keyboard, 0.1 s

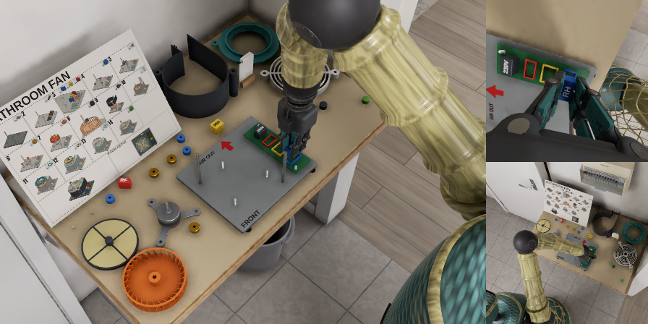R 125 1068 849, -1 100 0, 73 1 -69, 19. Base. Camera 2008, 0 80 60, 100 0 0

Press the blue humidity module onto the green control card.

> f1 x19
